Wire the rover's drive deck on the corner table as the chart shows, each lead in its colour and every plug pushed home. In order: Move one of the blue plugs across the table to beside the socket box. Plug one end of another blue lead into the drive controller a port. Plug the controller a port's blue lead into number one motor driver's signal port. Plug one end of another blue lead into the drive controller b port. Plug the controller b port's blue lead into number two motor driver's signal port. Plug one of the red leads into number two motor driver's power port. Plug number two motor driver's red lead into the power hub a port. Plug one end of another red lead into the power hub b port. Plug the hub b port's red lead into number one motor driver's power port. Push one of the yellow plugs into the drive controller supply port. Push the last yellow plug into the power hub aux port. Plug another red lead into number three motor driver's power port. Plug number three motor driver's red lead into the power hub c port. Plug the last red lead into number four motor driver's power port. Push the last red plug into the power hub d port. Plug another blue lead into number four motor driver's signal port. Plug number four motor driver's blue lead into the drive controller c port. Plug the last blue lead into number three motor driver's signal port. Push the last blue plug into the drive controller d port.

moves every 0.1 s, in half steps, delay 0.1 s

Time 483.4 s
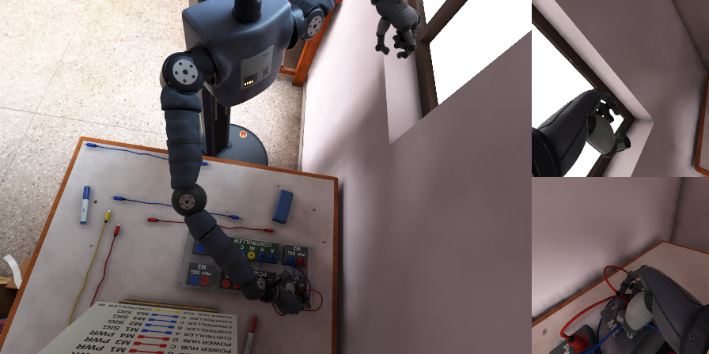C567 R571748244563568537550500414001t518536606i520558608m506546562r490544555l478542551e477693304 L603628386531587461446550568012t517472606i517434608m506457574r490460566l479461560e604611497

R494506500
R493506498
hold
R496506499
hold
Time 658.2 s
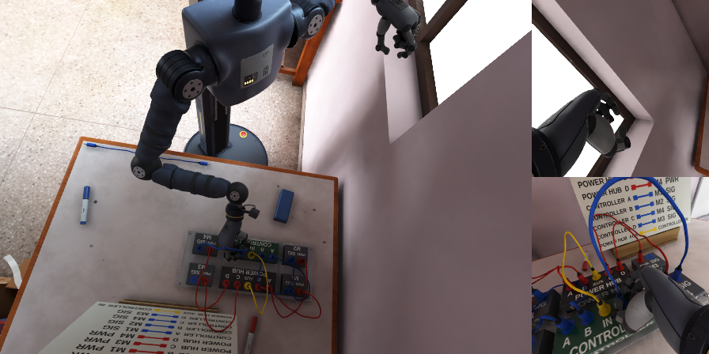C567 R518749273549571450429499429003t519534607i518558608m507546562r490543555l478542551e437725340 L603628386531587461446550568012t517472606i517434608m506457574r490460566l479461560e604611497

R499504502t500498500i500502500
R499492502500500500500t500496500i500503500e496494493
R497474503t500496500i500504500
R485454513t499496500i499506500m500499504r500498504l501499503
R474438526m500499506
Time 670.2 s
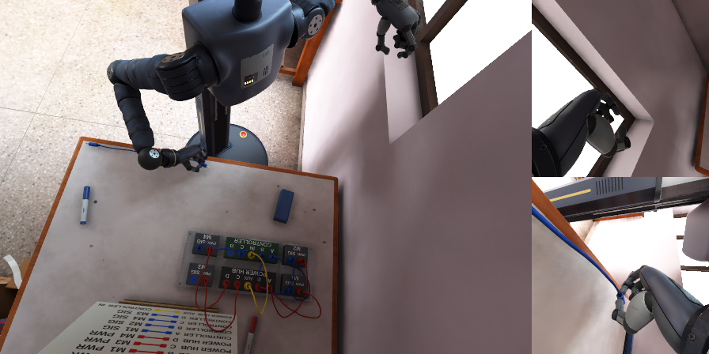C567 R481753354563573473544494589002t518535606i518559608m507544563r490541556l478541551e412708415 L604628386531587461446550568012t517472606i517434608m506457574r490460566l479461560e604611497

R498462407525544507500t500508495i501490494r500502500
R493462410524544510500t500510494i501489493
R488462416525544514500t501512493i503487492
R487464418525544514500t501514492i503486491
R485466421524542512500t501513494i501487492
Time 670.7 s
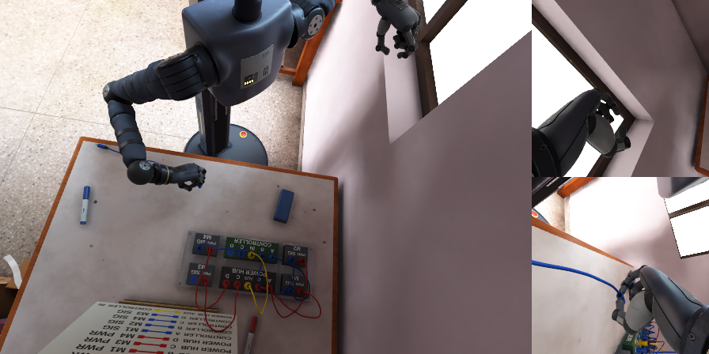C567 R478742328541586471579482559001t517535605i525558608m507545562r490543556l478542550e409714395 L603628386531587461446550568012t517472606i517434608m506457574r490460566l479461560e604611497

R483468420526542511500t502510496i496490493
R483468422526542511500t504507498i498491494r500500499
R486470423528542509500t504505499i498493495
R485472425529540506500t503506498
R485476425529540506500t501507497
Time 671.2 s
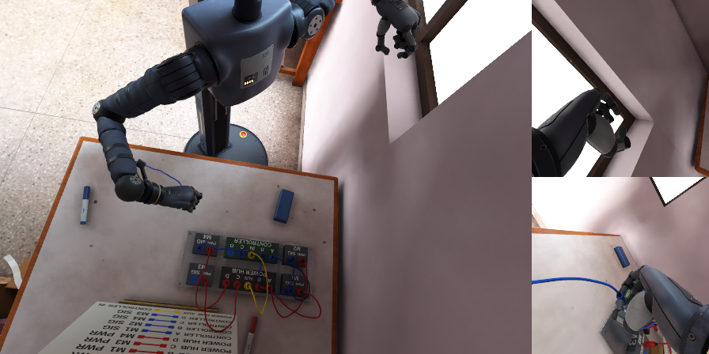C567 R473734307524595483596479520003t518534606i519558607m507545562r490543555l478542550e405712375 L603628386531587461446550568012t517472606i517434608m506457574r490460566l479461560e604611497

R487478427531540506500
R490480430530540504500i501493496
R490480430532538501500
R489482432531538499500t501508496
R489482432532538497500t500507497
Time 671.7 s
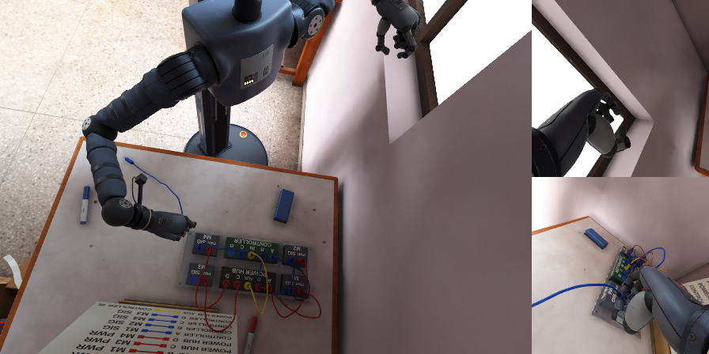C567 R469729289519598504596482479003t518534606i518558607m507545562r490543555l478542550e404706358 L603628386531587461446550568012t517472606i517434608m506457574r490460566l479461560e604611497

R491484432531540493500t501508496i502492495
R495488433529540492500t500507497i501493496
R501492433528540490500t501508496i502492495
R508498435528540490500t501510495i502491494
R515504435528542490500t501512494i502489493
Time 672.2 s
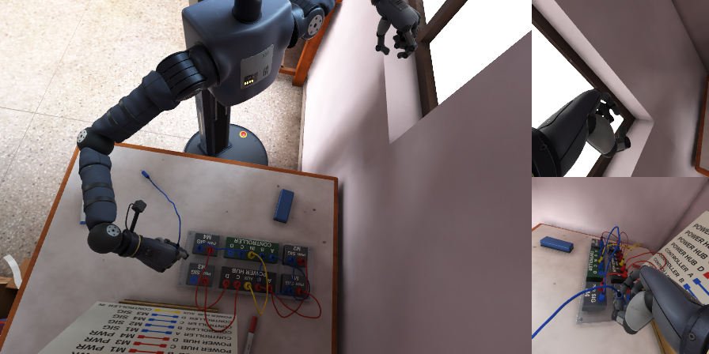C567 R469726272532592523580487442003t518534606i519558607m507545562r490543555l478542550e406702345 L603628386531587461446550568012t517472606i517434608m506457574r490460566l479461560e604611497

R521508438526544488500t501514493i502487492
R525514443523544487500t501516492i503486491
R527522450521546486500t501517491i503484490
R528528459520548484500
R526534467518548482500
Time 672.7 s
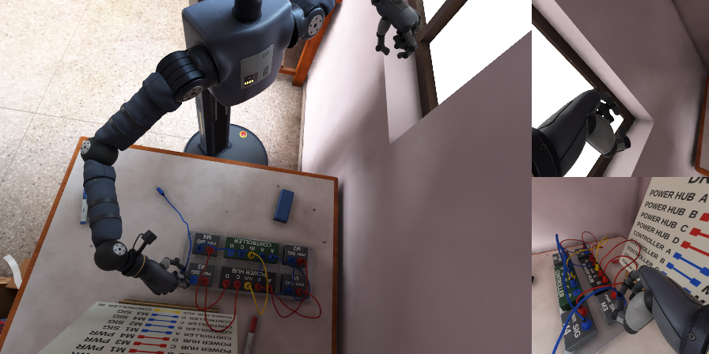C567 R477730257553581525548495412002t517535606i520558608m507545562r490543555l478542550e411703340 L603628386531587461446550568012t517472606i517434608m506457574r490460566l479461560e604611497

R524538476514544483500
R521544486510540485500
R515544494507528488500
R508542498505514494500t503512494i501487491
R502528499t502507497i500491494
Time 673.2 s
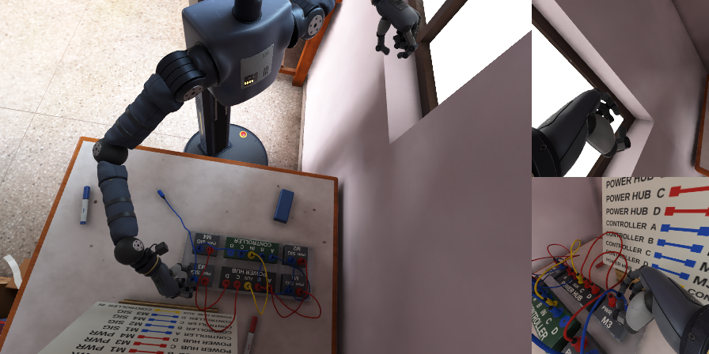C567 R482740253568571515521500402002t517535606i520559608m507545562r490543555l478542550e414710344 L603628386531587461446550568012t517472606i517434608m506457574r490460566l479461560e604611497

R500514500500502500500t502506498i499492495
hold
Rt502507497i501493495
hold
hold
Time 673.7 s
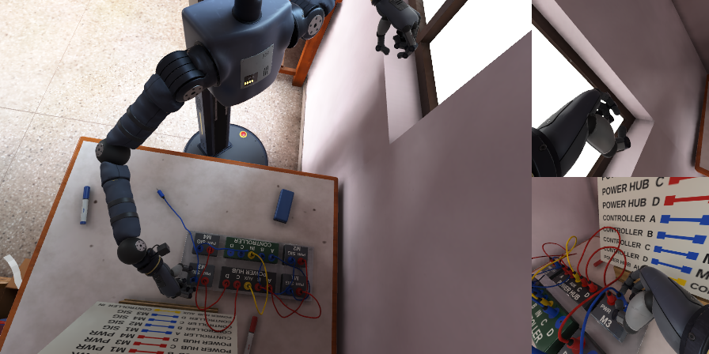C567 R482743253569571514519500402003t518534606i518558607m507545562r490543555l478542550e415712345 L603628386531587461446550568012t517472606i517434608m506457574r490460566l479461560e604611497

R500500500
hold
R501502502499500498500
R501510502500500494500
R503516503501500489500
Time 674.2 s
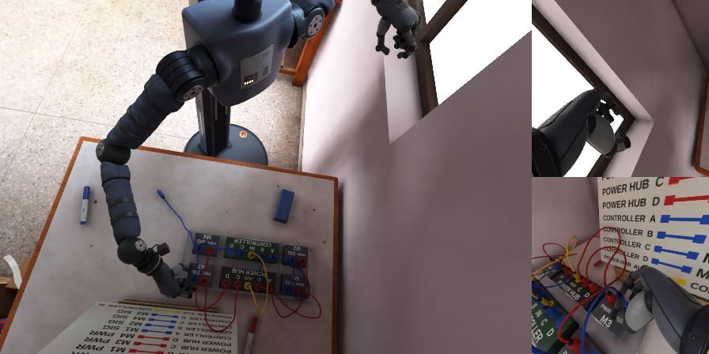C567 R482743253570570514519500402003t518534606i518559607m507545562r490543555l478542550e416713345 L603628386531587461446550568012t517472606i517434608m506457574r490460566l479461560e604611497

R502514501
R500512500
R500510500
R501510502
Rt500507497
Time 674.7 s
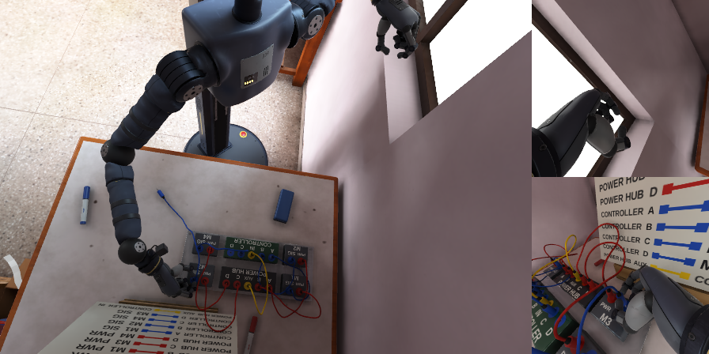C567 R482746253572568514520499402003t519534606i518558607m507545562r490543555l478542550e417715346 L603628386531587461446550568012t517472606i517434608m506457574r490460566l479461560e604611497

Rt500509496i502491495
Rt499511495i502489494r500500501
Rt500513494i503488493
Rt500516492i503485491
R500498500t501517491i502484490
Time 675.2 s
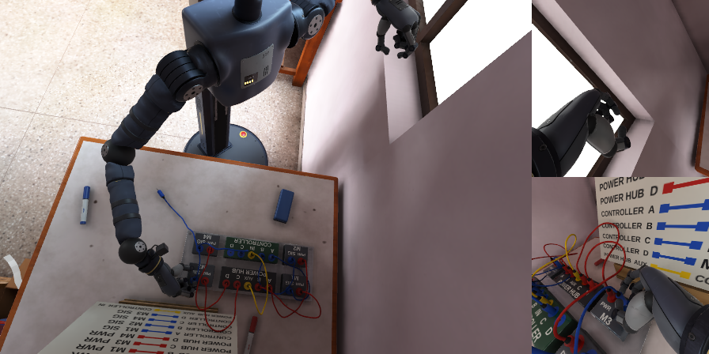C567 R482747253572568514520500402001t517536605i525557607m507545562r490543556l478542550e418715346 L603628386531587461446550568012t517472606i517434608m506457574r490460566l479461560e604611497

R502492499t502514493i497487492
R502494499i501485490
R504496499t503509495i503489493r499500499
Rt502505497i502493495
R502498499
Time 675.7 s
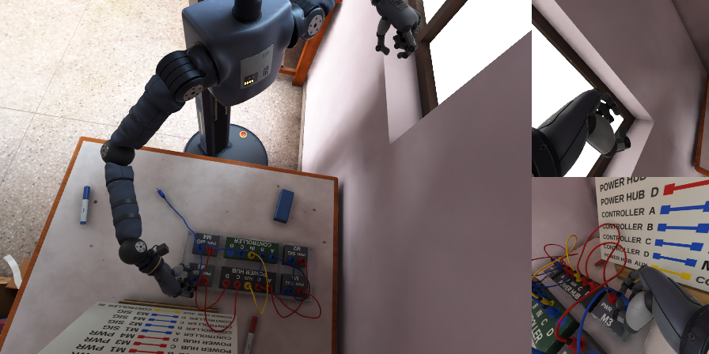C567 R483746253572568514520500402001t517535606i520558608m507545562r490543556l478542550e417715346 L603628386531587461446550568012t517472606i517434608m506457574r490460566l479461560e604611497

hold
Ri500493496
hold
hold
hold
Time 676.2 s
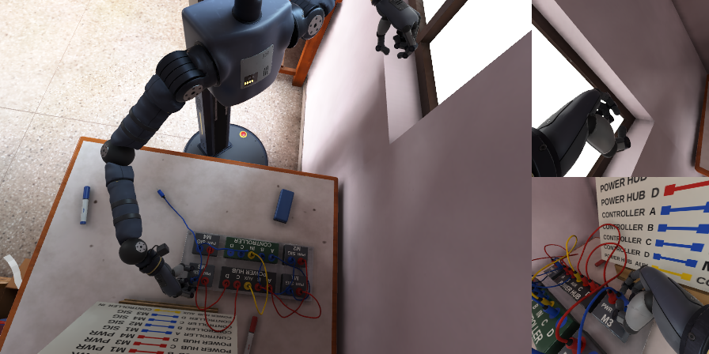C567 R483746253572568514520500402002t517534605i519558607m507545562r489543555l478542550e417715346 L603628386531587461446550568012t517472606i517434608m506457574r490460566l479461560e604611497

R507500502
R513500502
hold
hold
hold
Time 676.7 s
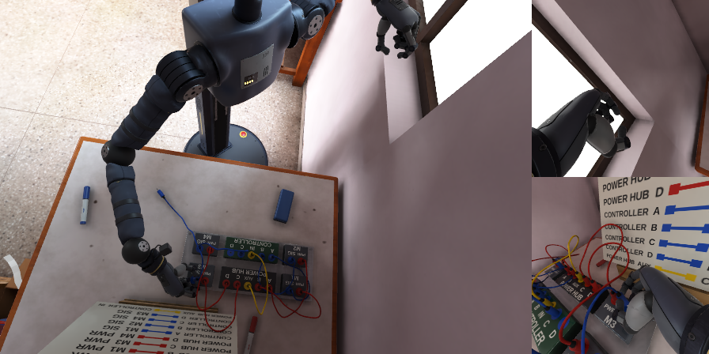C567 R485745253572568514520500402002t517534605i519558607m507545562r489543555l478542550e418715346 L604628386531587461446550568012t517472606i517434608m506457574r490460566l479461560e604611497

R498502501
R498506501
R498508501
R498508501
hold
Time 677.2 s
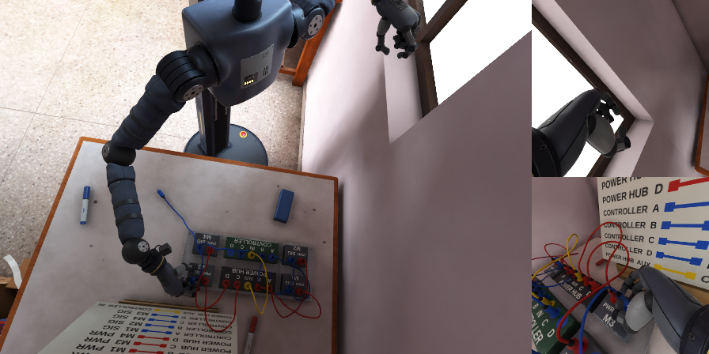C567 R484747253572568514519500402002t517534605i519558607m507545562r489543555l478542550e418716346 L603628386531587461446550568012t517472606i517434608m506457574r490460566l479461560e604611497

R498502501
Rt501506498
Rt501507498i501492496
Rt501510496i502490494
R496502499t502512495i503488493
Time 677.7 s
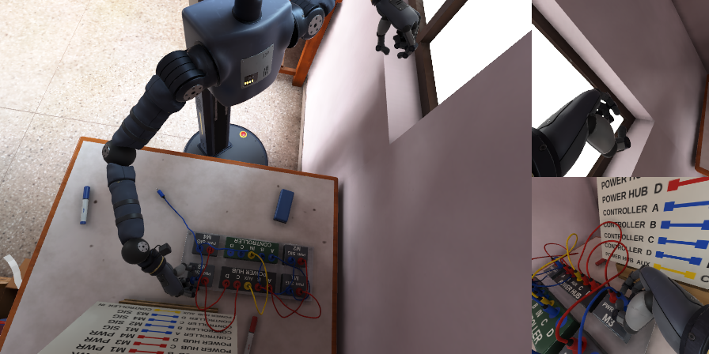C567 R484747253572568514520500402002t518534606i518558607m507545562r489543555l478542550e418716346 L604628386531587461446550568012t517472606i517434608m506457574r490460566l479461560e604611497

R492502500t502514493i503487491
R491502498t501515492i501485490
R493502498t501517491
R491506498t502516491
R490506501
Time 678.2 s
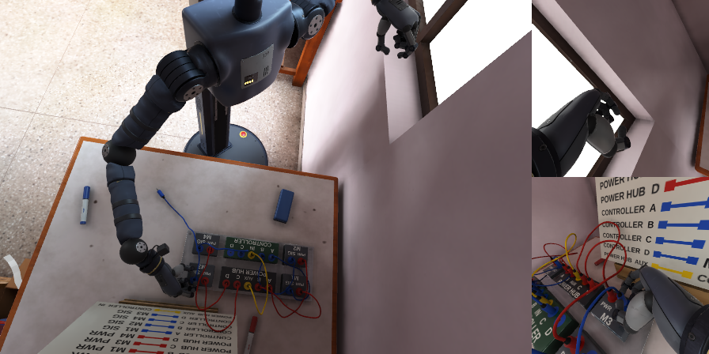C567 R483747253572568514520499402002t518535606i519558607m507545562r489543555l478542550e418715346 L604628386531587461446550568012t517472606i517434608m506457574r490460566l479461560e604611497

R492506500
hold
hold
hold
hold
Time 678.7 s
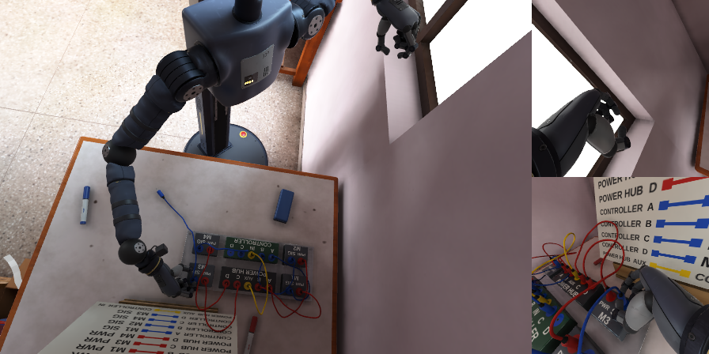C567 R482748253572568514520499402002t518535606i519558607m507545562r489543555l478542550e418716346 L604628386531587461446550568012t517472606i517434608m506457574r490460566l479461560e604611497

hold
R498506501
R498508501
R498510501
R496512501
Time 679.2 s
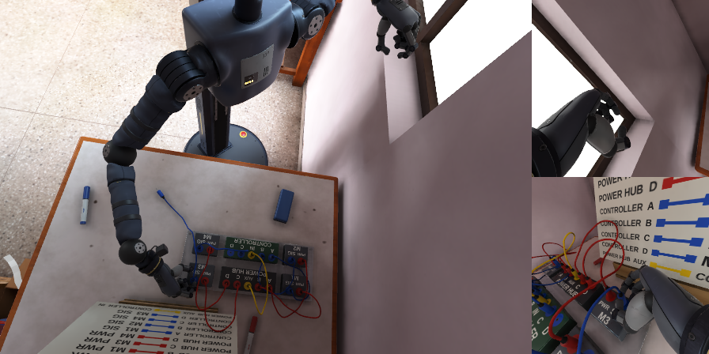C567 R482748253572568514520499402002t518535606i519558607m507545562r489543555l478542550e418716346 L604628386531587461446550568012t517472606i517434608m506457574r490460566l479461560e604611497

R496514499
R496514499
R494514502
R495514504
R497514505
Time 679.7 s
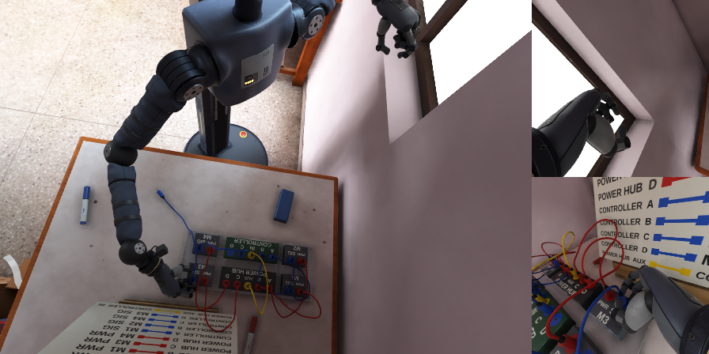C567 R482749253572568514520499402002t520535606i519558607m507545562r489543555l478542550e419716346 L604628386531587461446550568012t517472606i517434608m506457574r490460566l479461560e604611497

R499514504
R501514502
hold
R496514501
hold
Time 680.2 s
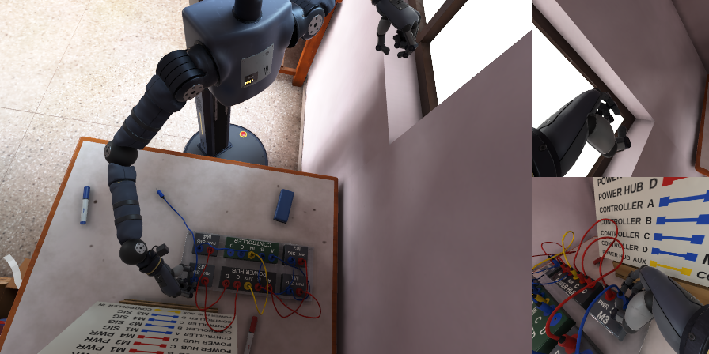C567 R482749253572568514520499402002t520535605i519558607m507545562r489543555l478542550e419716346 L604628386531587461446550568012t517472606i517434608m506457574r490460566l479461560e604611497

Rt499515492i503484489
hold
hold
R498508501t499508496i501491495
R500504500500498500500t501500500i500499500
R500502500t500498500i500501500
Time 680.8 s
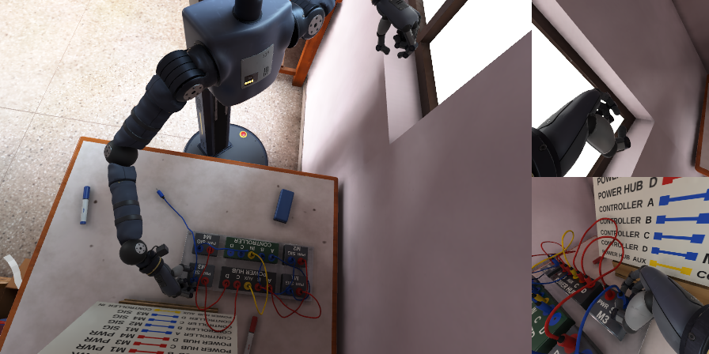C567 R482749253572568514520499402002t519535605i518558607m507545562r489543555l478542550e419716346 L604628386531587461446550568012t517472606i517434608m506457574r490460566l479461560e604611497

R500500500500500500500t500497501i500503500
Rt500496501i500503500
R500498500t500497500e493492498
R500494500498500509500t500499499i500502500m500499502r500499502l500499501e484484496
R500492500497500518500t498500500i499502500m500498507r500499504l500499503
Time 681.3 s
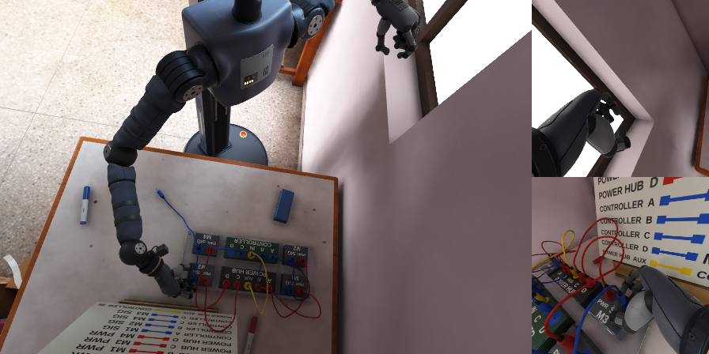C567 R482749253572568514520499402009t520530606i519562607m507545562r489543555l478542550e417715346 L604628386531587461446550568012t517472606i517434608m506457574r490460566l479461560e604611497

R501490502496502522500m500498508r500498507l501498506
R501492502496502522500m500499507r500500505l501499504
R501492502496500522500m500500505r500500503l501497504
R500492500497500520500t499499500m500501504r500500502l501498503
R500494500500500513500r500500502
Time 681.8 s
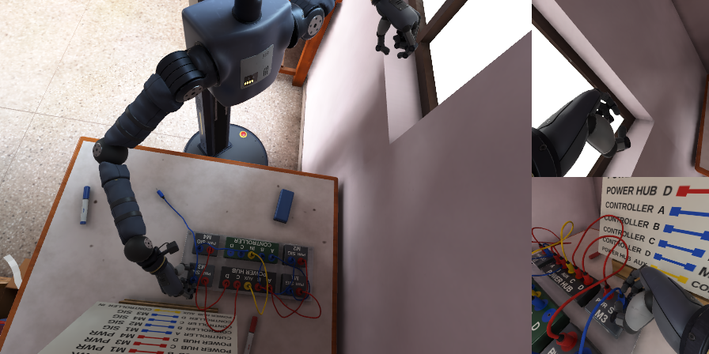C567 R481748253558580511520499402008t518530606i518564607m507543571r490541562l478540556e413710344 L603628386531587461446550568012t517472606i517434608m506457574r490460566l479461560e604611497

Rr500500502
Rr500500502l500501501
hold
Rt500504500i500496500r500499502l500501501
R500502500t500505500
Ri500496500
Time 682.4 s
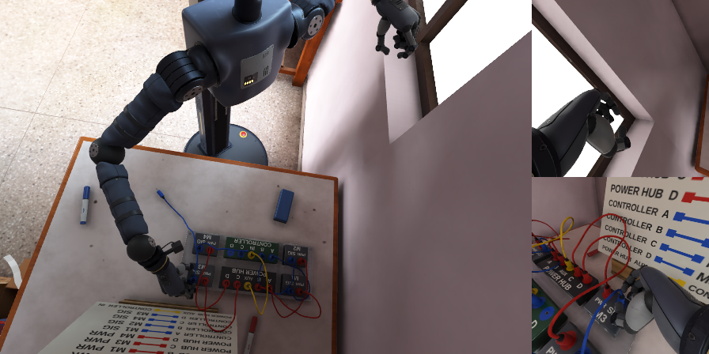C567 R481747253554584511520500402007t517531606i518562607m507544574r490541566l478539559e413708343 L603628386531587461446550568012t517472606i517434608m506457574r490460566l479461560e604611497

Ri500495500
Rt500497500i500499500
Rt501504497i501494497m500500499r500500498l501500499
Rt502512493i503489493m500500497r500500497l501500497
Rt502517491i503485490
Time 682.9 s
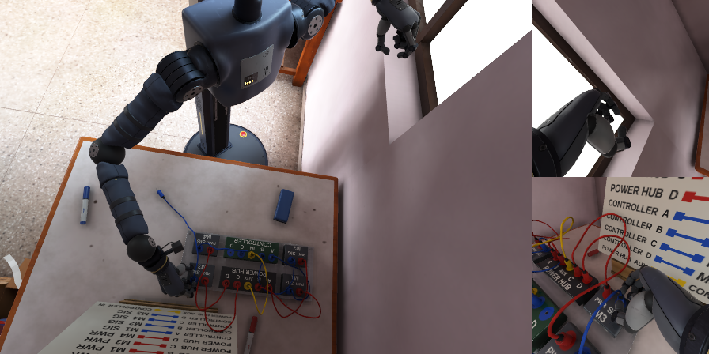C567 R481748253554584511520500402004t517532606i518559607m507544574r490540566l479539559e413708343 L603628386531587461446550568012t517472606i517434608m506457574r490460566l479461560e604611497

R500502500m500500497r500500497
R500504500t501516492i501483490m500500497r500500497l501500498
R500508500t502516492i502482489m500500497l501500498
R500512500m500500497r500500497l500500498
R498516501m500500497l500500498
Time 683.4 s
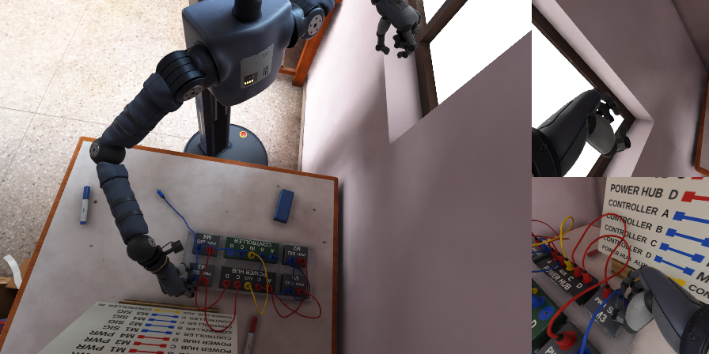C567 R481748253554584510520499402002t518535606i519559608m507544568r490540561l479539555e413708343 L604628386531587461446550568012t517472606i517434608m506457574r490460566l479461560e604611497

R498518499
R498518501m500500497r500501497l500501498
R499518502
R497518503
R497520505t500517490m500501498r500501498l500501499
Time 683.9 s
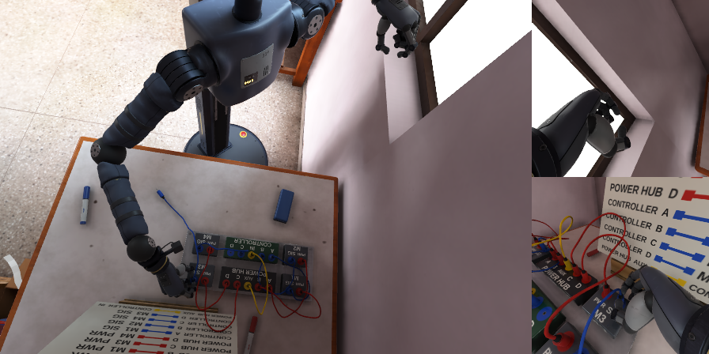C567 R481748253554583510520499402002t519534606i518558607m507544565r490541558l478540552e413709343 L604628386531587461446550567012t517472606i517434608m506457574r490460566l479461560e604611497

R500520506
R501520504
R503520503i504483490r500502499l500501499
R501520502
hold
